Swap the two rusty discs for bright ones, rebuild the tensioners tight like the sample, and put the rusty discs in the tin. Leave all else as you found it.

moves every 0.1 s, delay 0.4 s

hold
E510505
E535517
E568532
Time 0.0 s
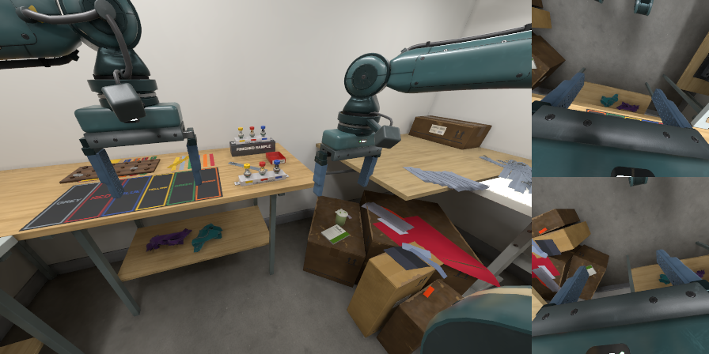C529 R542554332501600501405501469110e600495285 L456541314500600500405500469110e402499262 E482529

E595545
E606550
E595545
E566531
hold
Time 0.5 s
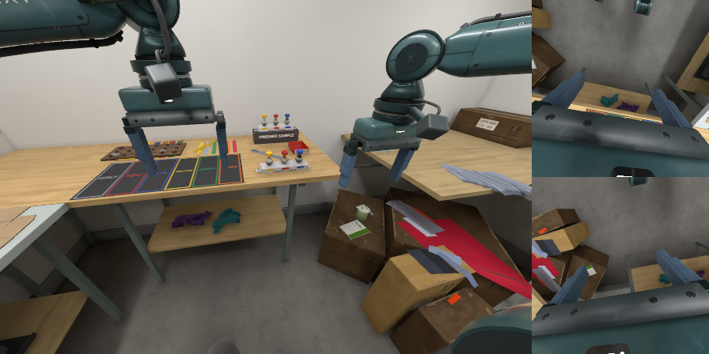C534 R559552324501600500401501486110e609493267 L472539321500600499401500486110e410497279 E492534

hold
hold
hold
hold
hold
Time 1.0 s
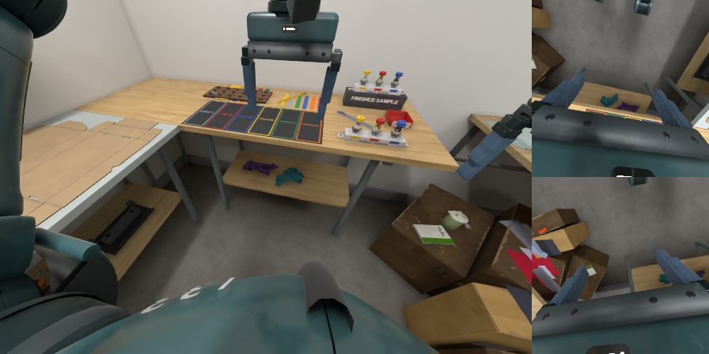C545 R592548295501600500403501526110e616489223 L510535326500600499403500526110e437493312 E514545

hold
B503501499
B509503495
B518505491
B526507486
B534509482
B541511478
B548513475
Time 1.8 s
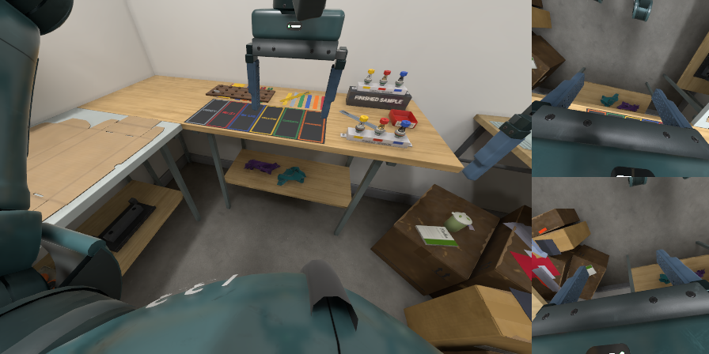C545 R593548294501600500404501526110e616489223 L511535326500600500404500526110e438493313 E515545

B554514472
B558515470
B562516468
B565516466
B567517465
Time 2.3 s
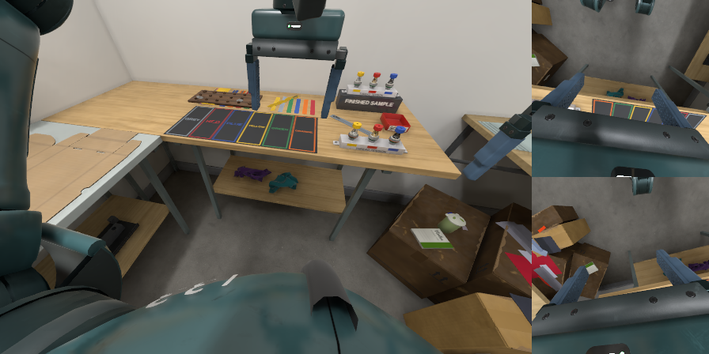C545 R593548294501600500404501526110e616489223 L511535326500600500404500526110e438493313 E515545

B567517465
B567517465
B566517465
B564516466
B560515469
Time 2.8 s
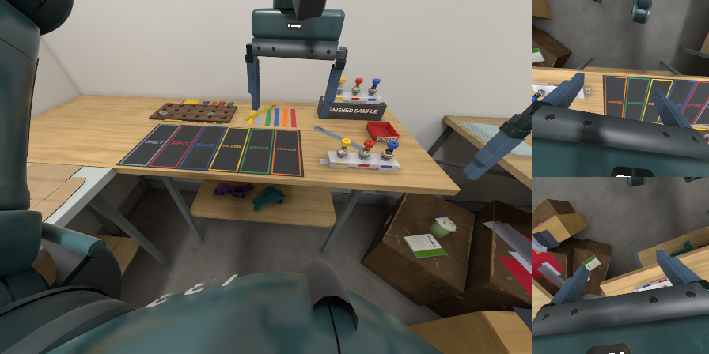C545 R593548294501600500404501526110e616488222 L511535326500600499404500526110e438493313 E515545

B555514471
B550513474
B544512477
B537510481
B529508484
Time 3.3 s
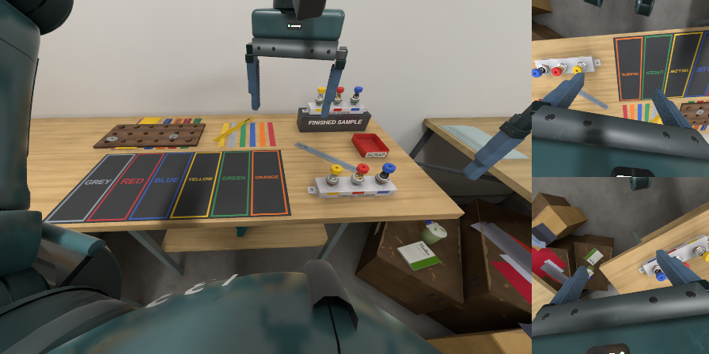C545 R593548294501600500404501526110e616488222 L511535326500600499404500526110e438493312 E515545

B521506488
B513504493
B506502497
hold
hold
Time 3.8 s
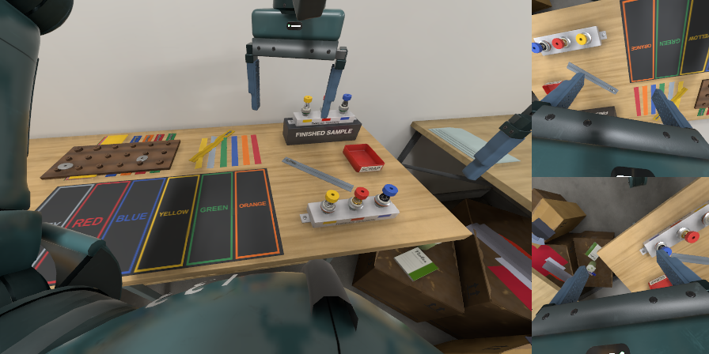C545 R593548294501600500404501526110e616488222 L511535326500600499404500526110e438493312 E515545

hold
hold
L495502501500499500460
L488504503500498500460
L477508507500497500460
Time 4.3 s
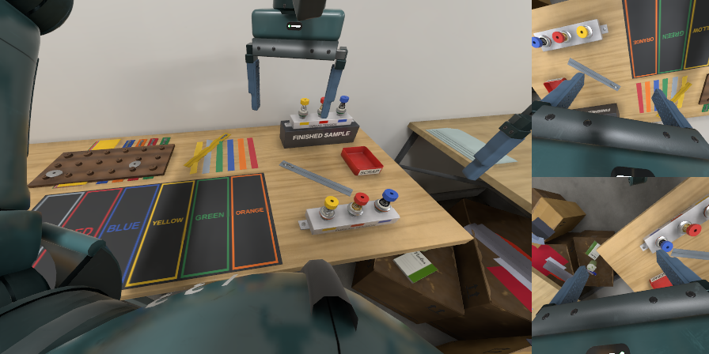C545 R593548294501600500404501526110e616488223 L511535326500600499404500526110e438493313 E515545

L468511509500495500460
L460513511500494500460
L455515513500493500463e460512494
L453516513499493500500e459513491
L453515513500493500500e461516489
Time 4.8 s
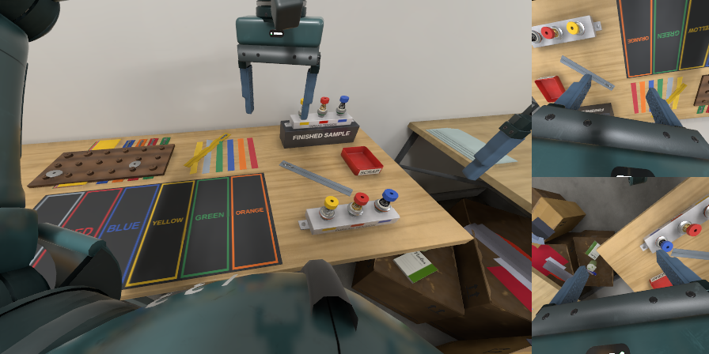C545 R593548294501600500404501526110e616488222 L504538328500600500403500523085e433495313 E515545

L453515513500493500500e463518488
L453515513500493500500e465519487
L453516513500493501500e468519486
L453516514500493501500e471519485
L453515514500493500500e473519484
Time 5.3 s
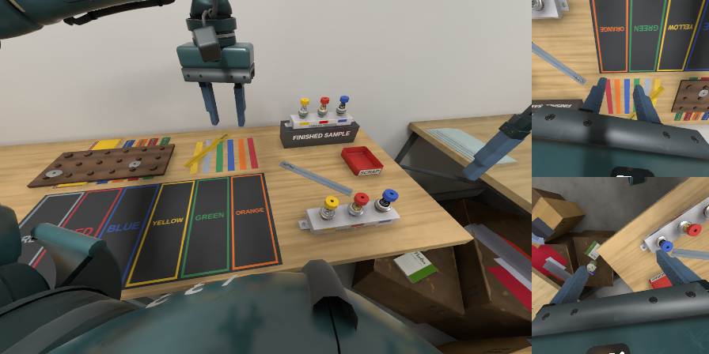C545 R593548294501600500404501526110e616488222 L479546335500600500400500510043e411502309 E515545

L454515513500493500500e475517483
L454516513500493500500
L454515513500493500500
L457514512500493501500
L464512511500494501500
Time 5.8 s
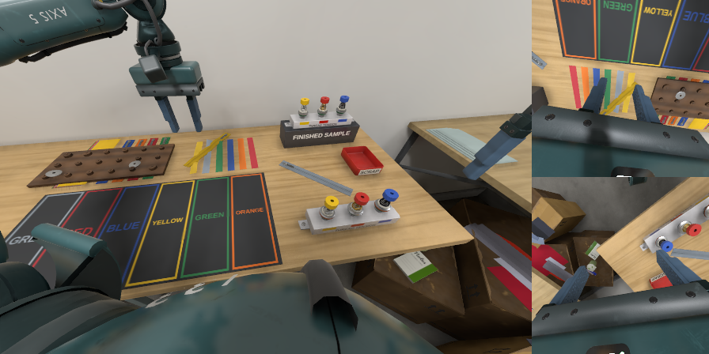C545 R593548294501600500404501526110e616488222 L453554343501600500400501496043e394513301 E515545

L475508508500496500500
L485505504500498500500
L493503502
L498501501
hold
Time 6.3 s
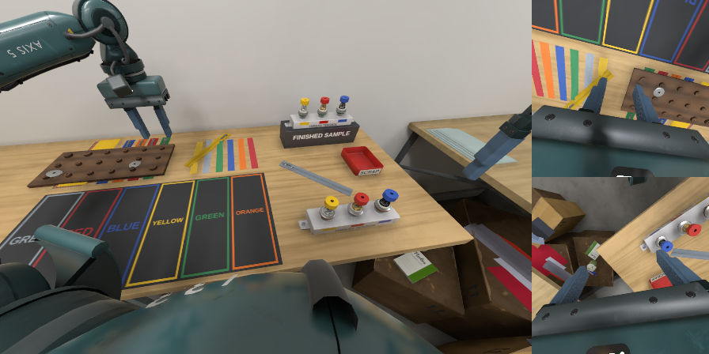C545 R593548294501600500404501526110e616488222 L431562349500600499401500484043e384522294 E515545

hold
hold
hold
L501499500
hold
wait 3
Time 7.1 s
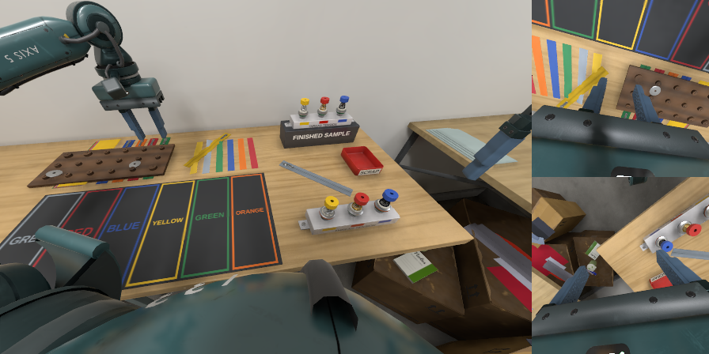C545 R593548294501600500404501526110e616488222 L428563350500600499401500483043e382524292 E515545

R502499499500501500500
R504499497501503501500
R507498496501504501500
R510497494501505501500
R512496492502507502500
R514496490502509502500
R515497488502511503500e506509481
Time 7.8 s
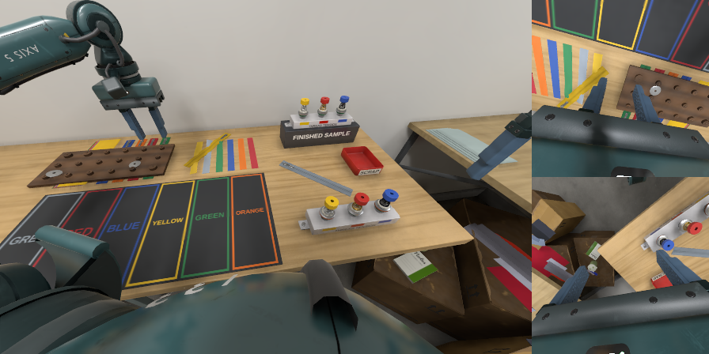C545 R594547294500600501404500529110e616489221 L428563350500600499401500483043e383523292 E515545

R515498488502512504500e506511479
R515499486502512505500e508516478
R516500485502512506500e509521478
R514502485502512507500e510524479
R511505487502512507500e510527481
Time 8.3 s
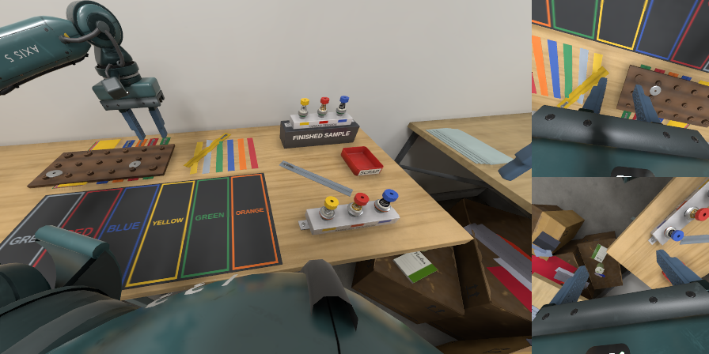C545 R601546288496600505411494544110e620494213 L428563350500600499401500483043e383524292 E515545

R508507488502512508500e510530483
R505509489501511510500
R502511492501509511500
R498512496500508510500e510539497
R493512499499506510500e509537504
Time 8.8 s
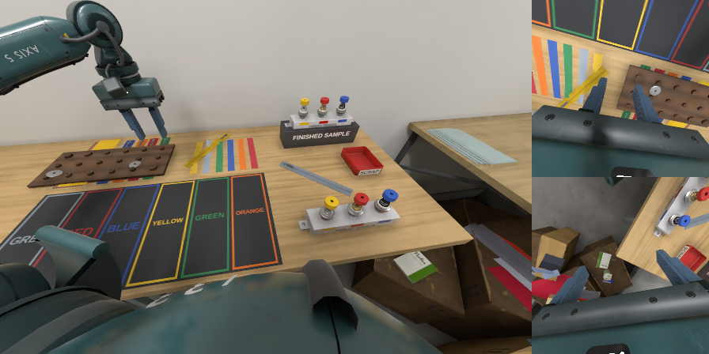C545 R609546281485598512425481563110e624506202 L428563350500600499401500483043e383523292 E515545

R488512502499504510500e509538509
R484511506499503510500e509536515
R481509511497503509500e506534522
R479507515495506509500e506529527
R477505518494508509500e504522529
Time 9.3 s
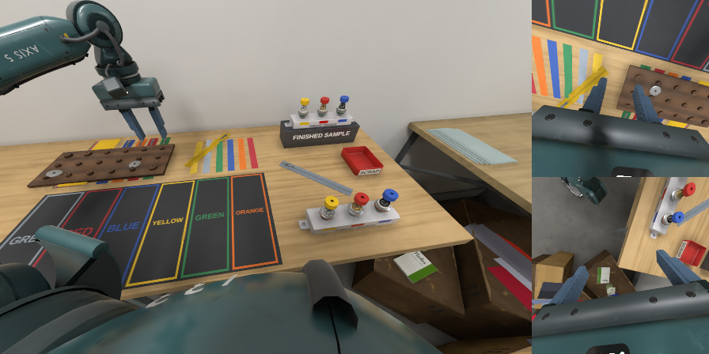C545 R608552278468593517441466574110e630526198 L428563350500600499401500483043e383523292 E515545

R475504519493508507500e502516532
R473501519492507505500e501511535
R471499519491507503500e500505535
R470497518491506501500e498500537
R470495517492506499500e496495538
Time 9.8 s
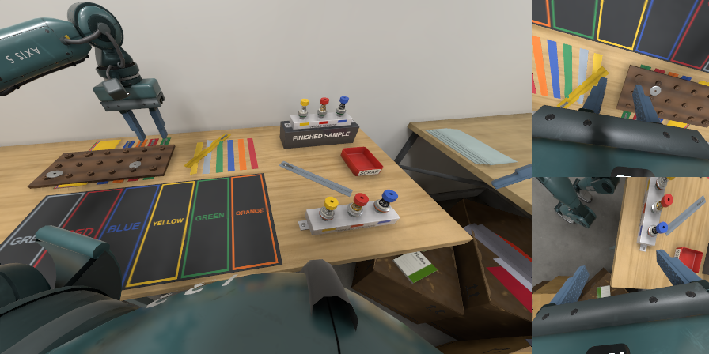C545 R597557285454587515456463582110e633543210 L428563350500600499401500483043e382523292 E515545

R471495515492506496500e495490536
R472494513492506494500e493485536
R474493512493506493500e492481533
R476494510494506491500e491479529 Le500500500
R479494508495506490500e490477526
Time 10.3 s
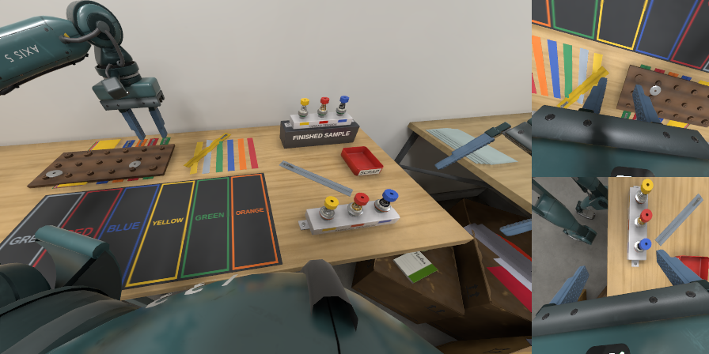C545 R583556294452587507467475591110e633545230 L428563350500600499401500483043e383523292 E515545

R481494506496507489500e489476523
R484494505497508489500e489475519
R487494505498508489500e488475517
R490494504499507489500e488475514
R492495504499507490500e489477511
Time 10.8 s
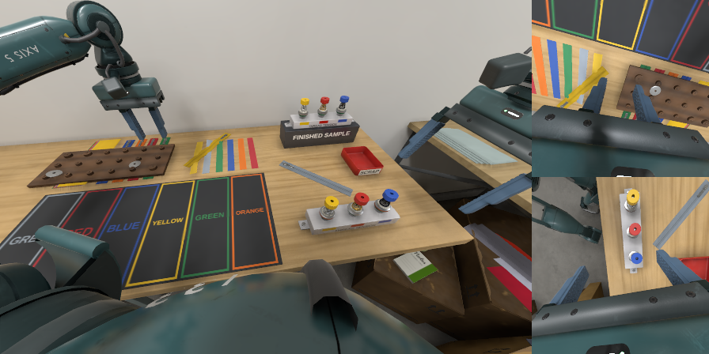C545 R568552301467594499477493597110e628534248 L428563350500600499401500483043e383523292 E515545

R494496503500507491500e489478508
R495497502501507491500e490481506
R497497502501506492500e491484505
R498496502501505494500
R499497501500504495500e494489503
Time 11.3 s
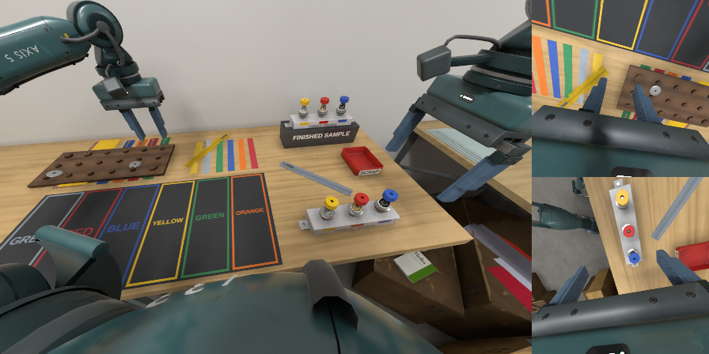C545 R562550303487599498490501600110e622521257 L428563350500600499401500483043e383523292 E515545

R499498501500502496500
R499499500500501498500
R500500500
hold
hold
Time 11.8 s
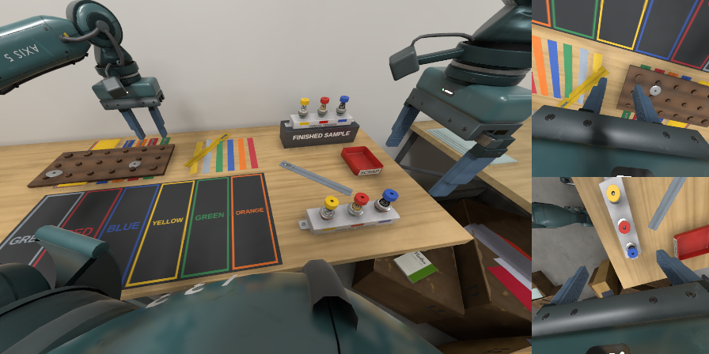C545 R561548304499600499500501600110e617512259 L428563350500600499401500483043e383523292 E515545

hold
R495503500500498500460
R489506500500494500460
R479511501500489500460
R470515502500484500460
R463520502500480500460e481502523
R459522502500478501460e478503525
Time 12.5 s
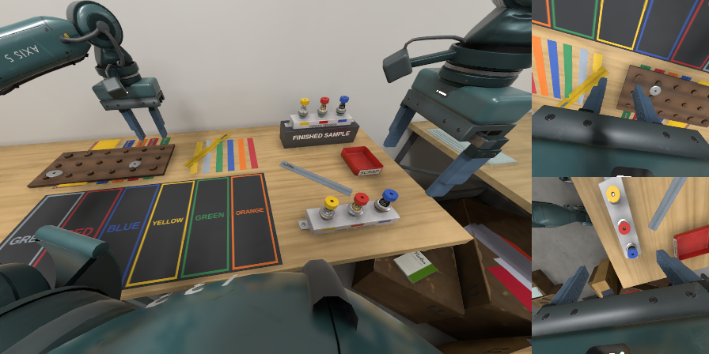C545 R559549304500600500498500600106e616512260 L428563350500600499401500483043e383523292 E515545

R461521501500479501466
R467519501500482501500
R478516501500488500500
R488514501501494500500
R495510500
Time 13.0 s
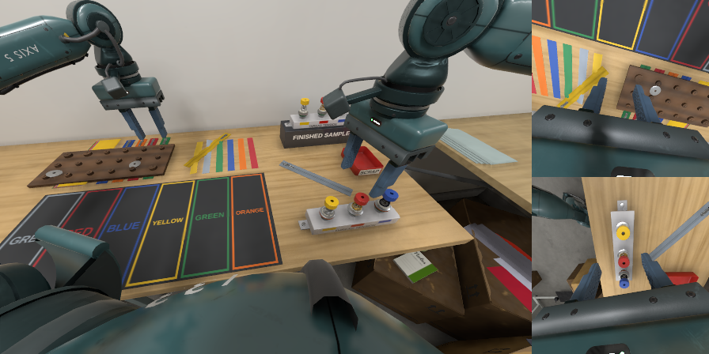C545 R541558305500600500465500594061e608513271 L428563350500600499401500483043e383523292 E515545

R498506500500499501500
R500503500
hold
hold
R500500500
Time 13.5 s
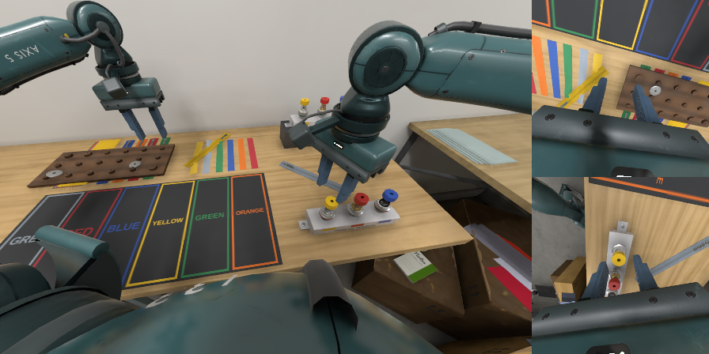C545 R533566306500600500451500587040e601516279 L428563350500600499401500483043e383523292 E515545

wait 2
R502505500500500500496
R505511500
R507518500
R506521500500501500500
R503519500
R501514500
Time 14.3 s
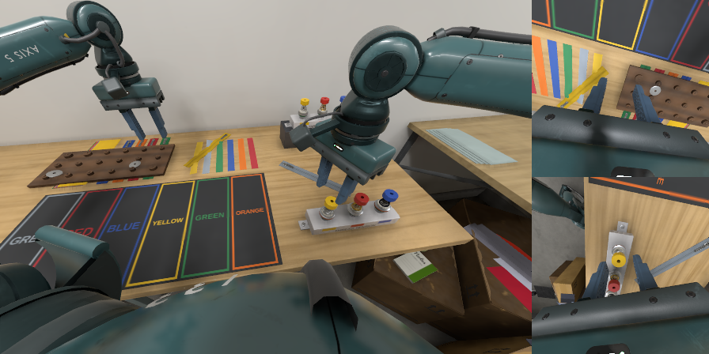C545 R533567306500600500450500587040e602517278 L428563350500600499401500483043e383523292 E515545

R500508500
hold
hold
R500499500500500500464
hold
